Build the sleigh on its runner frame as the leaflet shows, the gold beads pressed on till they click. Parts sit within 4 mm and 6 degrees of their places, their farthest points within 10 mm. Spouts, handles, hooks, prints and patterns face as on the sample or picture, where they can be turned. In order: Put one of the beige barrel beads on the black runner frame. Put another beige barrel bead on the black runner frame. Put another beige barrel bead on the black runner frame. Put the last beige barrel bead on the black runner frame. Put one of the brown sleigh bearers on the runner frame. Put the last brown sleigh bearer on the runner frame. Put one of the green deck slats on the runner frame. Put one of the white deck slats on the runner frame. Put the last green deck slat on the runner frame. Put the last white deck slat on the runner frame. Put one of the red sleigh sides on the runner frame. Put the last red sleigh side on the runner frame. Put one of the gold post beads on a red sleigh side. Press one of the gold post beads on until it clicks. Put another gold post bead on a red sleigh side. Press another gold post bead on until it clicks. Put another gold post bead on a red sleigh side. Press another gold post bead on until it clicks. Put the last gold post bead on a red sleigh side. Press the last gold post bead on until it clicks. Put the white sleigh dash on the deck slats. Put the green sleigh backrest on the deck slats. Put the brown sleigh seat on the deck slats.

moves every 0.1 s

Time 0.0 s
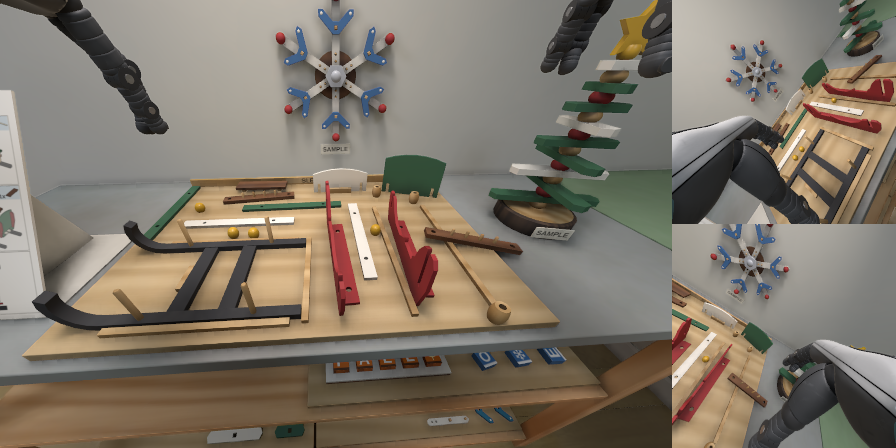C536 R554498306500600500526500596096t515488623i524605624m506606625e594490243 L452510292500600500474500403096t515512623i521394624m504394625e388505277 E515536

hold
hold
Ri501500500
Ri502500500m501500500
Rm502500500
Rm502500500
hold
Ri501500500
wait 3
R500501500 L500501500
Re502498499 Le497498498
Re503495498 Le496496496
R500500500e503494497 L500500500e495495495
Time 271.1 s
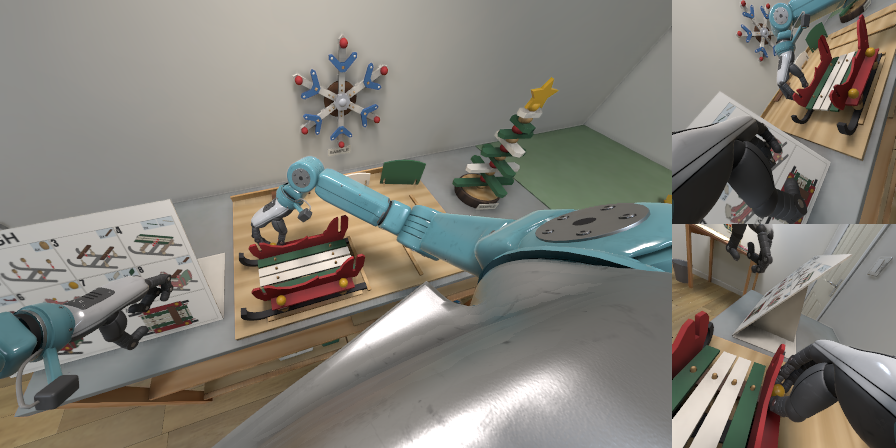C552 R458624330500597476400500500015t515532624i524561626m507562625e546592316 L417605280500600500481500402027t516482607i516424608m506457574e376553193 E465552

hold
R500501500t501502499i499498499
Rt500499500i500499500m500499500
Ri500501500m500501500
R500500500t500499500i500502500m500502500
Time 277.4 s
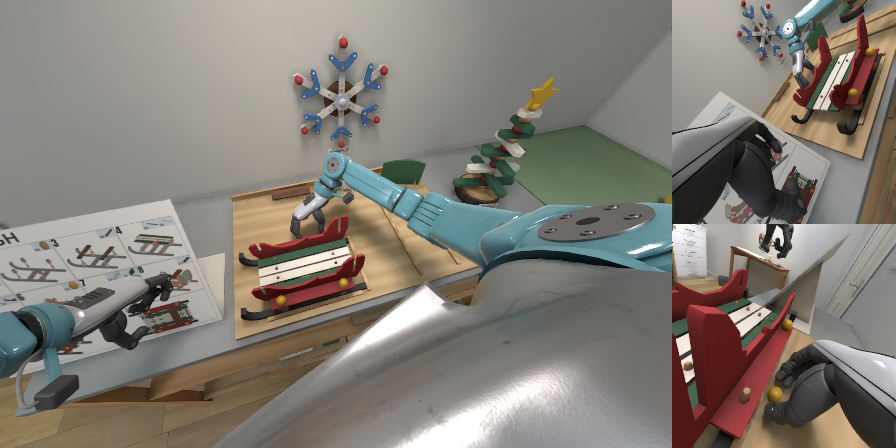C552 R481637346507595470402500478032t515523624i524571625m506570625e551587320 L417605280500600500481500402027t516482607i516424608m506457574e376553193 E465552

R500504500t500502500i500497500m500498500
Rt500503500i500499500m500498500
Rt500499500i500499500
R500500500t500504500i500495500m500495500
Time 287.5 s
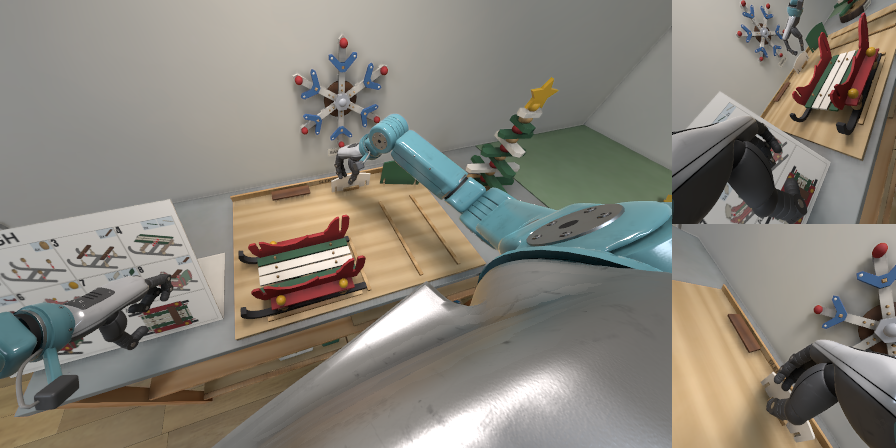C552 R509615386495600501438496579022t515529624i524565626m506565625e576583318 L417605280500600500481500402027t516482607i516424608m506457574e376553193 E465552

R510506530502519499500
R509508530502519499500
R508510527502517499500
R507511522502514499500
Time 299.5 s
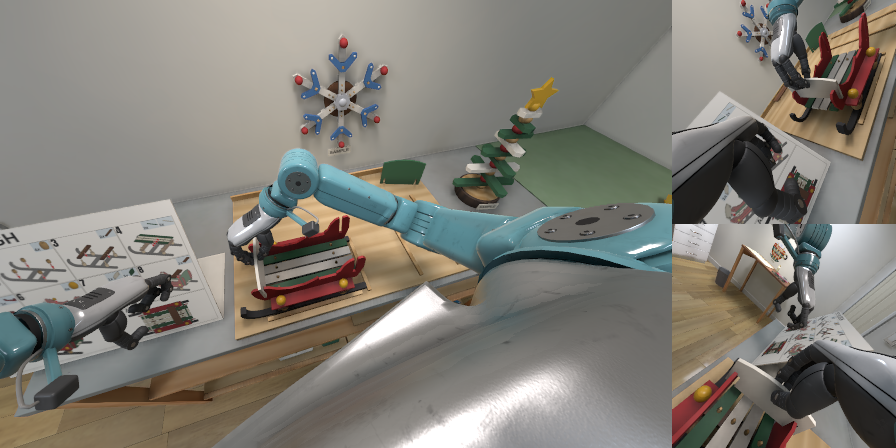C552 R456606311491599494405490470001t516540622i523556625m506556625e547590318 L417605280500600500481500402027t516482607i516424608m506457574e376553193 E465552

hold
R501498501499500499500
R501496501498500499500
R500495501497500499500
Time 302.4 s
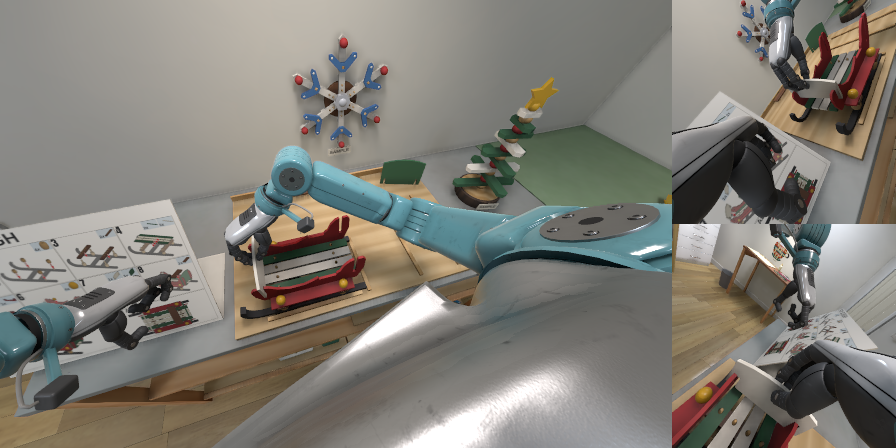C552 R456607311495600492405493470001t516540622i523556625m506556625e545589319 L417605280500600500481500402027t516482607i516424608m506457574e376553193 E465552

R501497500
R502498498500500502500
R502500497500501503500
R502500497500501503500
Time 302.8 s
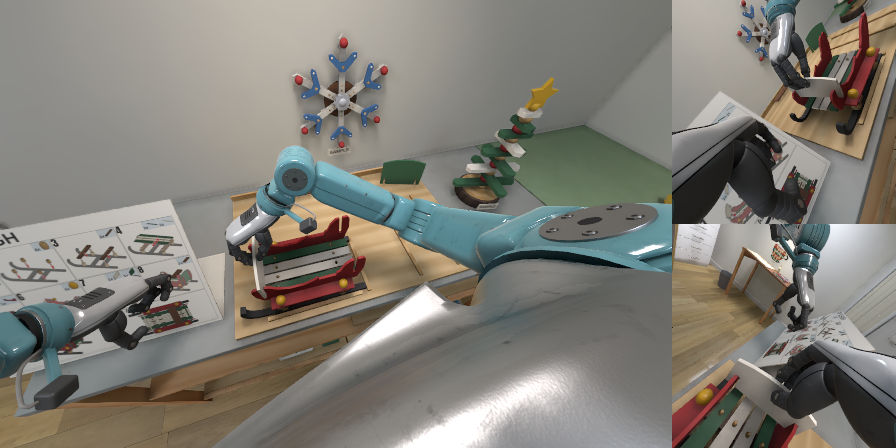C552 R456606310493599492405491470001t516540622i523556625m506556625e546589318 L417605280500600500481500402027t516482607i516424608m506457574e376553193 E465552

R502500497
R501501499500500501500
R501503500
R500504500
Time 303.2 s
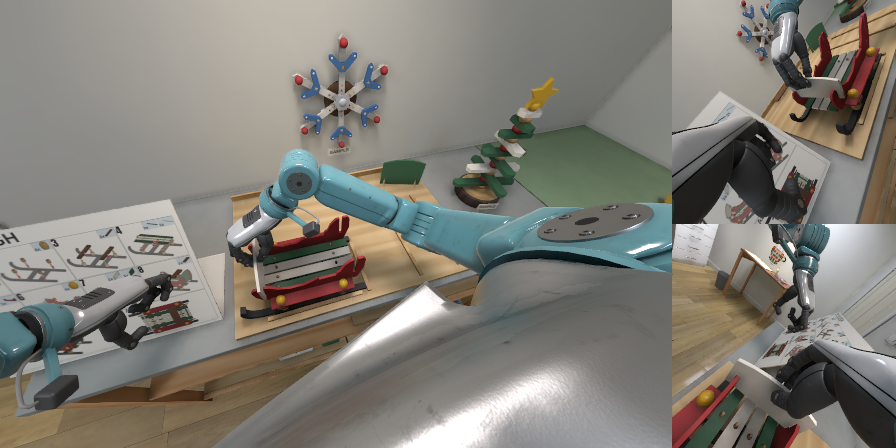C552 R457606309491599492405489470001t516540622i523556625m506556625e548590318 L417605280500600500481500402027t516482607i516424608m506457574e376553193 E465552

R500504500
R500505500
R500505500
R500505500
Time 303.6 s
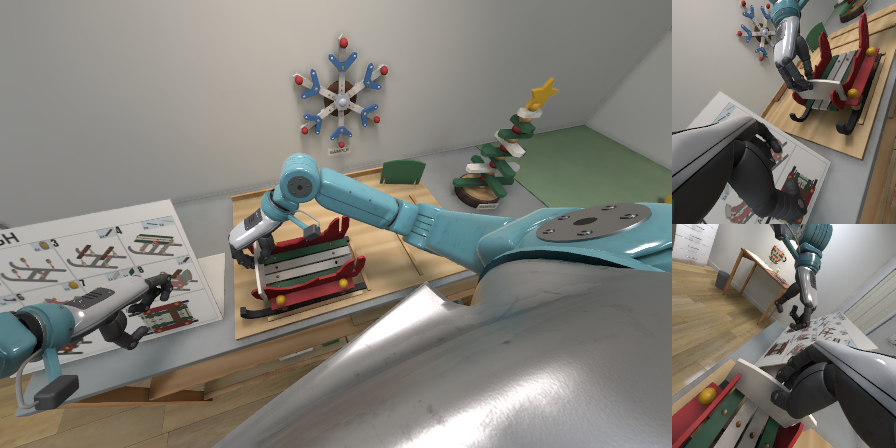C552 R457608309491599492405489470001t516540622i523556625m506556625e548591317 L417605280500600500481500402027t516482607i516424608m506457574e376553193 E465552

R500505501
R500506501
R500506500
R500505500
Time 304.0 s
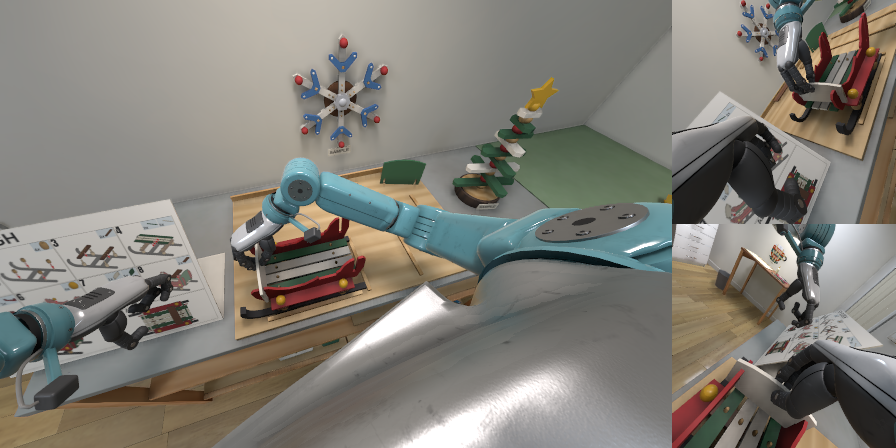C552 R457611309491599492405489470001t516540622i523556625m506556625e549591316 L417605280500600500481500402027t516482607i516424608m506457574e376553193 E465552

R500505500
R500506500
R500505500
hold
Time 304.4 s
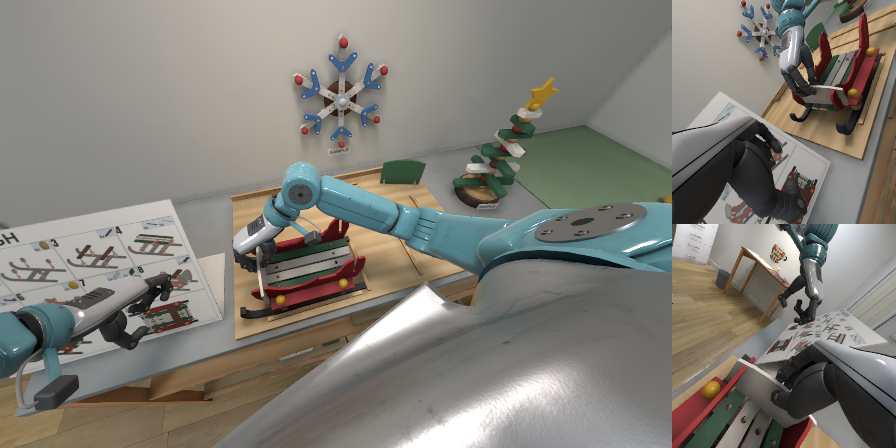C552 R457613309491599492405489470001t516540622i523556625m506556625e550592316 L417605280500600500481500402027t516482607i516424608m506457574e376553193 E465552

hold
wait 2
R500500499t500513495
hold
R500501498
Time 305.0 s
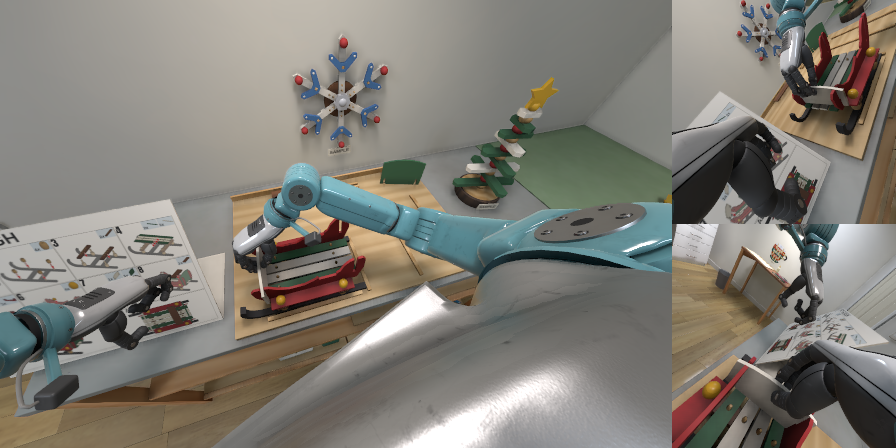C552 R457613309491599492405489470001t516540622i523556625m506556625e550592315 L417605280500600500481500402027t516482607i516424608m506457574e376553193 E465552

R501500498
R501500497
hold
hold
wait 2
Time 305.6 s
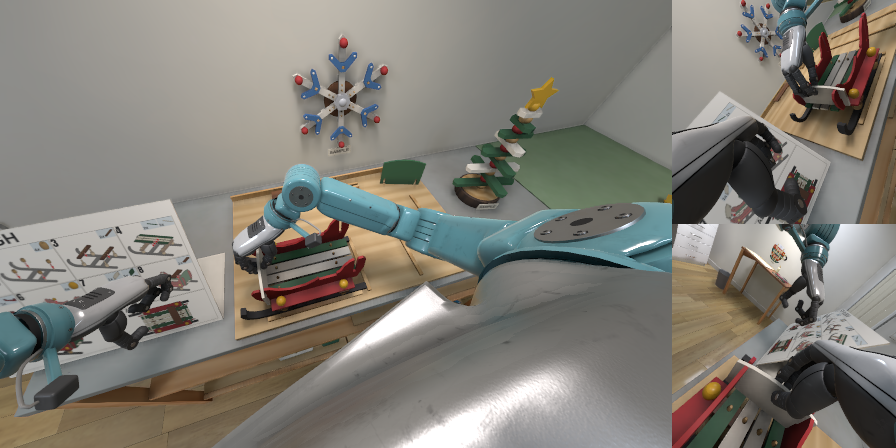C552 R457613309491599492405489470001t515540622i523556625m506556625e550592315 L417605280500600500481500402027t516482607i516424608m506457574e376553193 E465552

R500501498
R501501498
R501501497
hold
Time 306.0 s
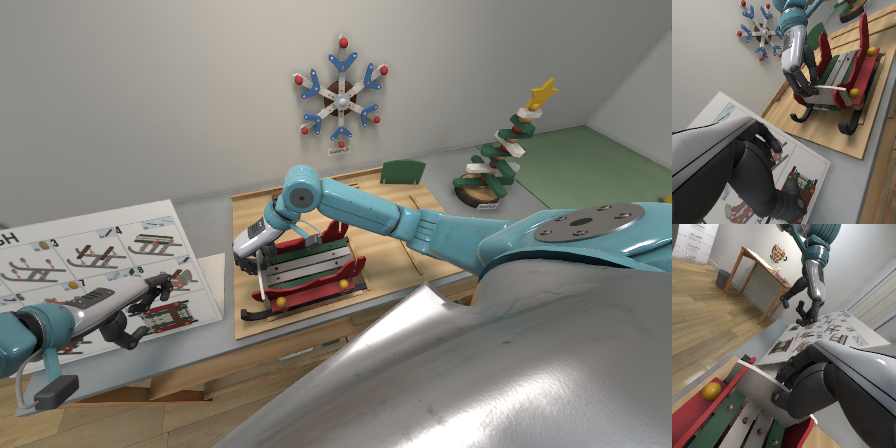C552 R457613308491599492405489470001t515540622i523556625m506556625e550592315 L417605280500600500481500402027t516482607i516424608m506457574e376553193 E465552

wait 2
R500500499
hold
R500501500
R500501502499500499500
R499502502498500499500t502513495
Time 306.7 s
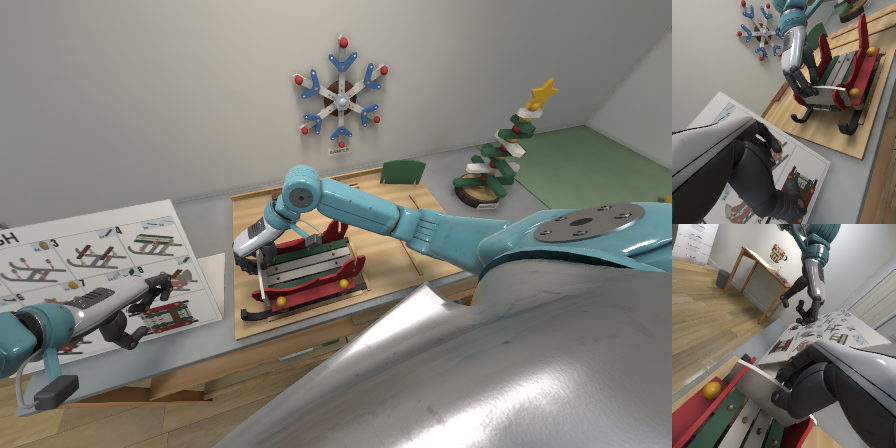C552 R457614308492599491405489470001t515540622i523556625m506556625e550592315 L417605280500600500481500402027t516482607i516424608m506457574e376553193 E465552

R499502502498500499500
R499501502498500499500
R499501502498501499500
R499501502
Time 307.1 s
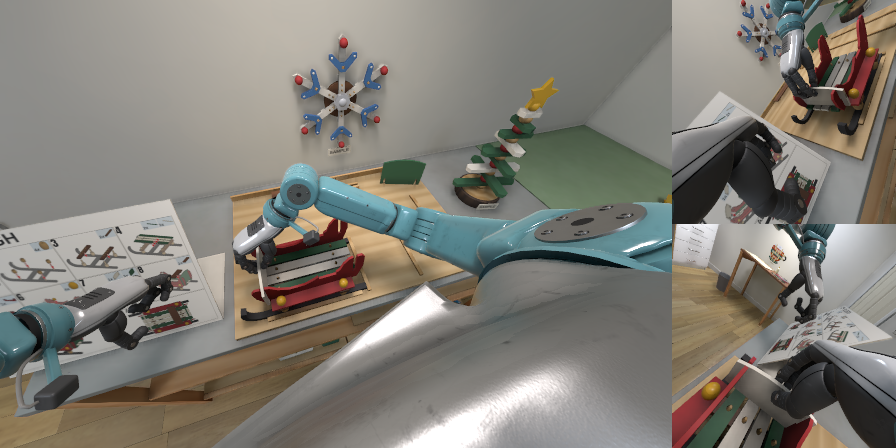C552 R456614309493599489405490471001t515540623i523556624m506556625e549592315 L417605280500600500481500402027t516482607i516424608m506457574e376553193 E465552

hold
hold
R500500501t501511496i499494498m500494497
R500499500t500504499i499498499m500498499
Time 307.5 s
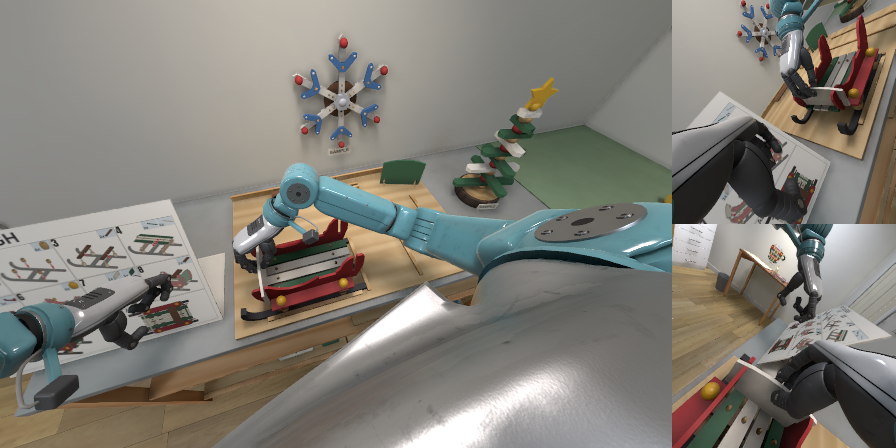C552 R456614310493599488405490472001t516540623i523556624m506556625e549592316 L417605280500600500481500402027t516482607i516424608m506457574e376553193 E465552

R500498500t500499500i500501500m500501500
Rt500499500i500501500
R500498500t500498500i500502500m500502500
R500498500t500498500i500502500m500502500
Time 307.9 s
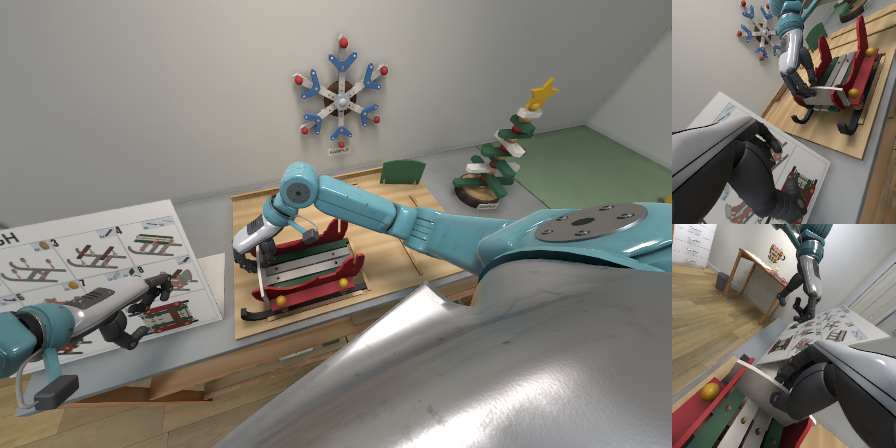C552 R456614310493599488405490472005t515537623i523558625m506558625e549592316 L417605280500600500481500402027t516482607i516424608m506457574e376553193 E465552

Rt500495500i500505500m500506500
Rt500494500i500506500m500507500
Rt500494501
Rt500496501
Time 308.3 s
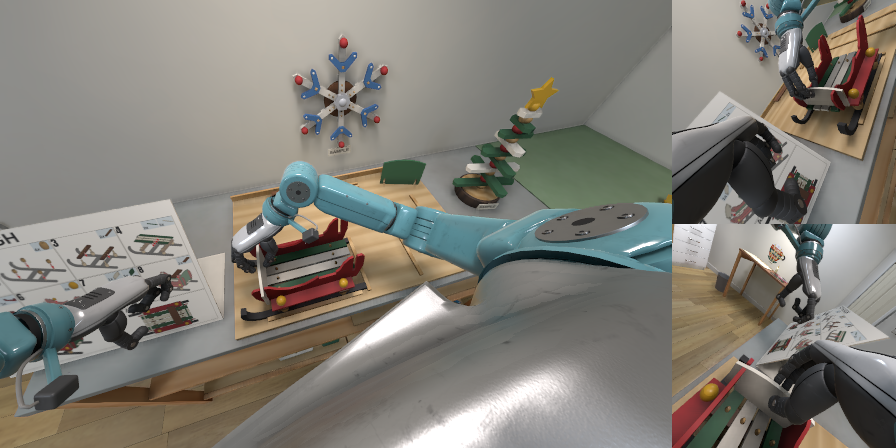C552 R456613310493599488405490472016t515532623i523563625m507564625e548592316 L417605280500600500481500402027t516482607i516424608m506457574e376553193 E465552

R500498500t500497501i501501501
R502486502
R505473505500502500500
R514465514500508500500
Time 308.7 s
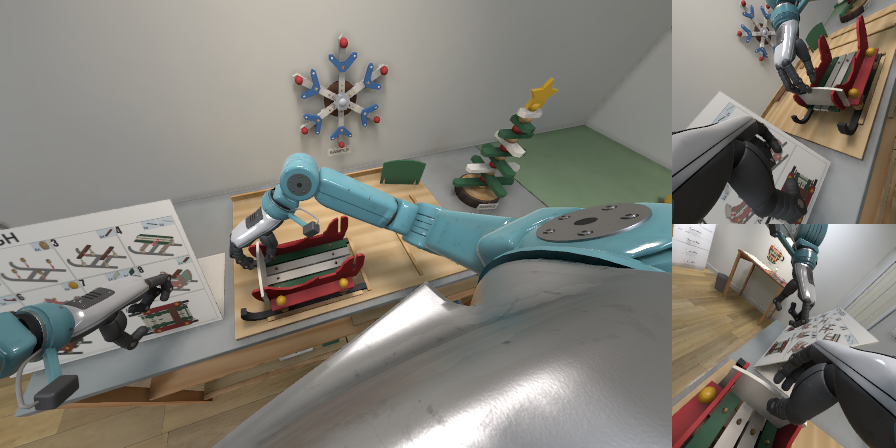C552 R457607311493599488404490473021t515529624i524565626m507565625e548590318 L417605280500600500481500402027t516482607i516424608m506457574e376553193 E465552

R523464522500512500500
R530470529501516500500
R534479532501518499500i500501500
R536487534501519499500
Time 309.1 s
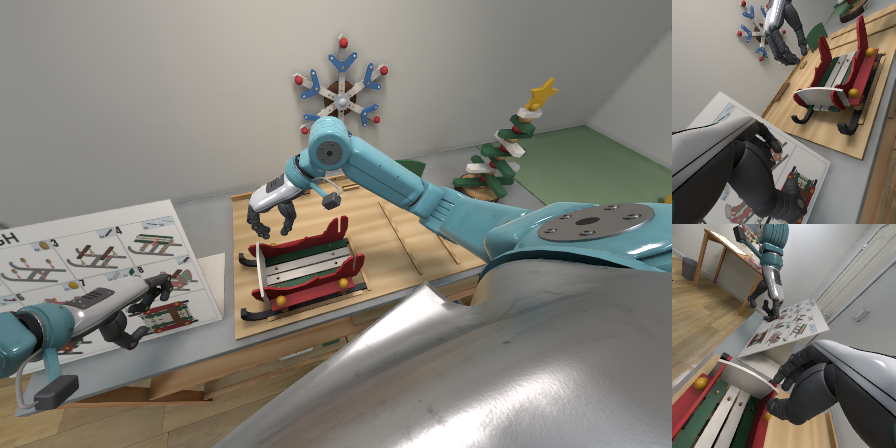C552 R469595322491599491401490495021t515529624i524565626m507565625e559584322 L417605280500600500481500402027t516482607i516424608m506457574e376553193 E465552

R536492535501519499500
R536496535501519499500e535493494
R536498535501519499500
R536501535501519499500
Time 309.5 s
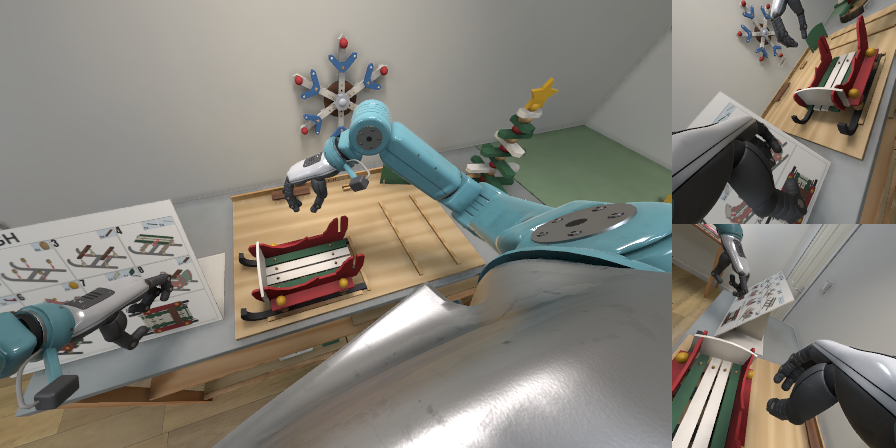C552 R485592337490599495403491523022t515529624i524566626m507565625e575581320 L417605280500600500481500402027t516482607i516424608m506457574e376553193 E465552

R536502535501519499500
R536504534501519499500
R536505534501519499500
R536506535501519499500
